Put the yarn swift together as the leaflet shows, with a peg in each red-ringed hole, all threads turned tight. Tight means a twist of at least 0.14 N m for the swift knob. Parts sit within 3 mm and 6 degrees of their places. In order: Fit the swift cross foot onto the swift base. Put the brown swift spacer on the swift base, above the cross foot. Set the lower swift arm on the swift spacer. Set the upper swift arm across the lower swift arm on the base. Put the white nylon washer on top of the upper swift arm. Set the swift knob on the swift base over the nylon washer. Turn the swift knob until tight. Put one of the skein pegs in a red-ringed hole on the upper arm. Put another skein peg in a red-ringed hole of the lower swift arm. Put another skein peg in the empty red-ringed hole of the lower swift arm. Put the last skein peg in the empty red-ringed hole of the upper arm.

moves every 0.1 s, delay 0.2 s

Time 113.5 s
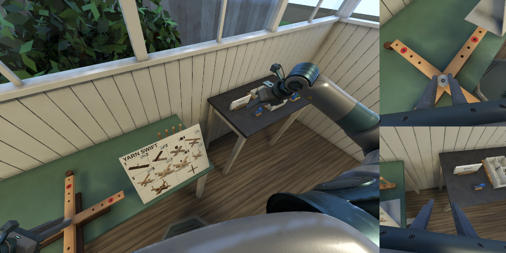C550 R581615380491587549598500518050e647586295 L362681266513587548597500474029e401638165 E484550

hold
hold
L499499500
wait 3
L500501499
L500502499
L500504498
L500505498
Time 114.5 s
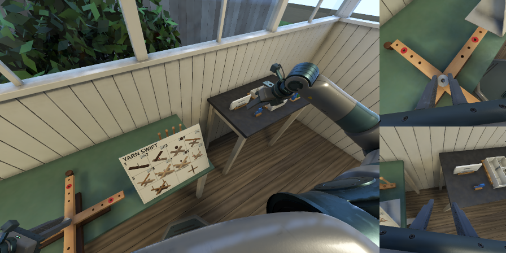C550 R581615380491587549598500518050e647586295 L362681266513587548597500474029e401638165 E484550

L500504499
hold
hold
L501499499
L501497500e502502503
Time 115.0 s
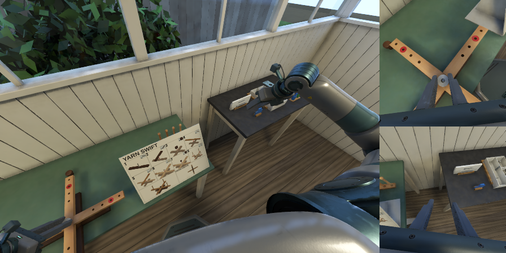C550 R581615380491587549598500518050e646586295 L362683266513587548597500474029e402638165 E484550

L501499500
L501501500
L501503499
hold
hold
hold
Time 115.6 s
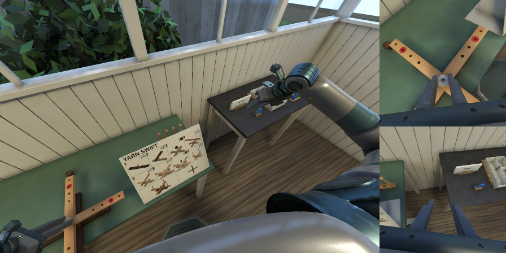C550 R581615380491587549598500518050e647586295 L362683266513587548597500474029e403639166 E484550

L500499498
L499497497
L499499497
L499501497
L500503498
hold
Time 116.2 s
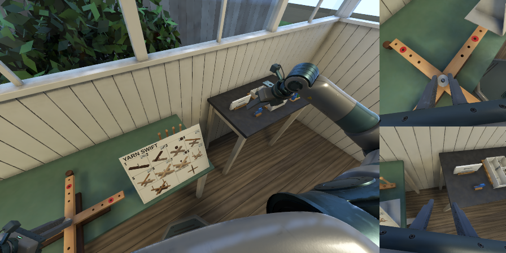C550 R581615380491587549598500518050e647586295 L362683266513587548597500474029e402639165 E484550

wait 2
L500499499
L500497500
L500499500
L499501500
hold
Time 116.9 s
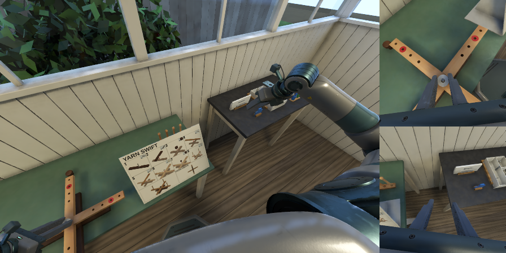C550 R581615380491587549598500518050e647586295 L362683266513587548597500474029e402639165 E484550

L500502499
L500501499
hold
hold
L500503499
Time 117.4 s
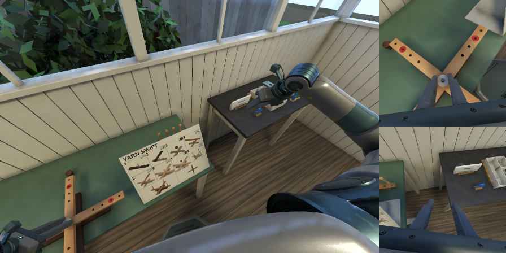C550 R581615380491587549598500518050e647586295 L362683266513587548597500474029e402639166 E484550

L500505499
L500505499
L500503499500500500517
hold
hold
hold
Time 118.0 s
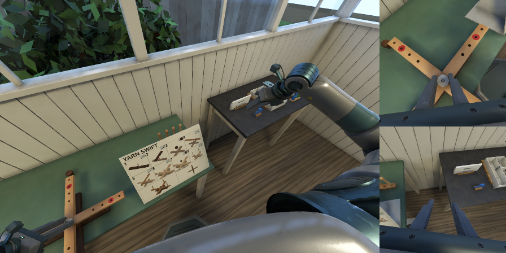C550 R581615380491587549598500518050e647586295 L362685266513587548597500474045e403639166 E484550

L500498499
L500489499
L498478501499499500500
L490469509496494501500e479498513
L479465520492488502500e467501529
L468470533489484502500e455503548
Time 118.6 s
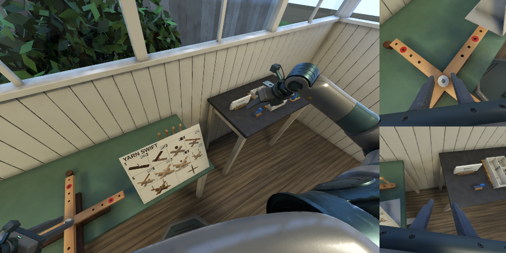C550 R581615380491587549598500518050e647586295 L362681266513587548597500475046e402638165 E484550

L461477544488481501508e448501562
L457484550487481501500
L457488553487480500500e439483566
L458492554487481500500e435470562
L459496554488481500500e437462562
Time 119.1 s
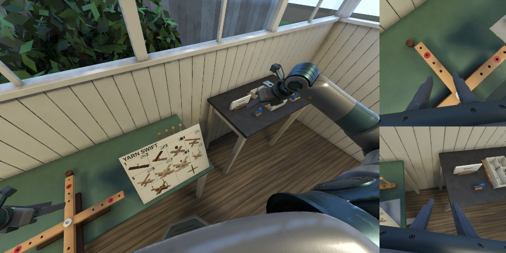C550 R581615380491587549598500518050e647586295 L349671282502594535600499498054e385639184 E484550

L459500554488481499500e448465567
L461504555489482498500e460468573
L463510555489482497500e472474579
L465516555490482497500
L469526551490482497500
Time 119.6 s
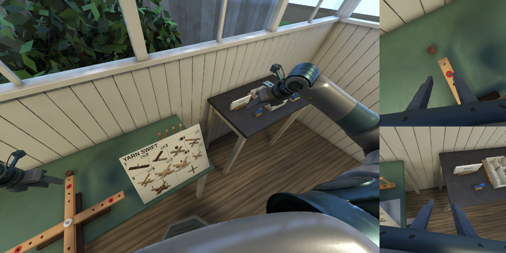C550 R581615379491587549598499518050e647586294 L332671304497598517597499524054e362626211 E484550

L474536547491484497500e505486581
L483546535492487497500e508487566
L489549523495490498500
L495537511497494499500
L499521505
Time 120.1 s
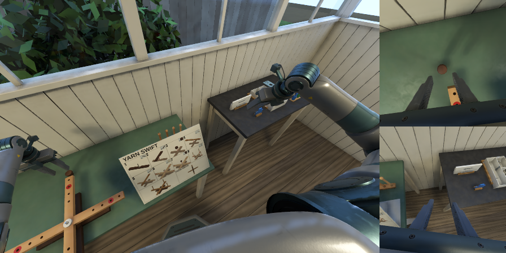C550 R581615379491587549598500518050e647586293 L320686323500600501588499547054e360618247 E484550

L501508501
L502503500501500501500
hold
hold
hold
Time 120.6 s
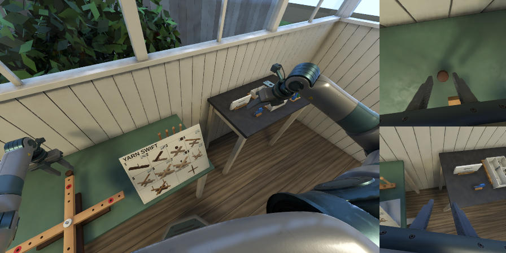C550 R581615379491587549598500518050e647586294 L320691325500600500587500550054e361618251 E484550

hold
L500499499500495500500
L500500499500489500500
L500502498500483500500
L500505498500481500500
L500513498500484500500
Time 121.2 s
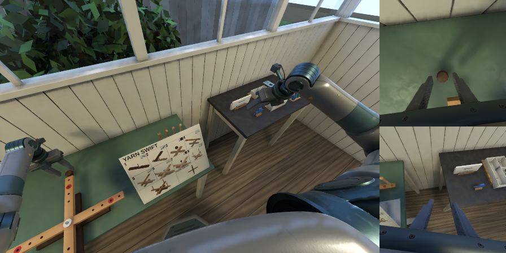C550 R581615379491587549598500518050e647586294 L320692325500600500584500554054e362618251 E484550

L500520498
L501518499
L501511499
hold
L500500499
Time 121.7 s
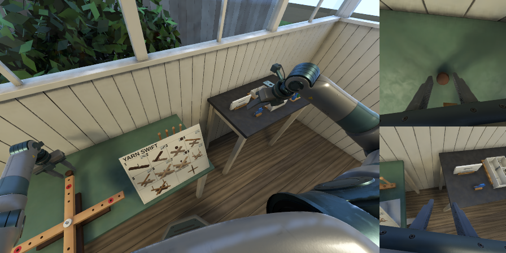C550 R581615379491587549598500518050e647586294 L320697325500600500573500569054e363620252 E484550

hold
L500499499500500500460
L500499499500500500460
L500499499500500500460
L500499499500500500490
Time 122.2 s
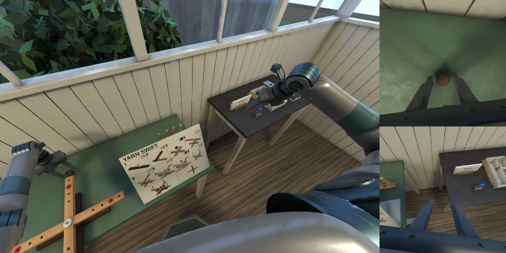C550 R581615379491587549598500518050e647586294 L320698325500600500573500569048e364620252 E484550

L500499499500500500490
L500499499500500500490
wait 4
L500490499
L501479499500499500500
L501462500500493500500
L503450500500486500500
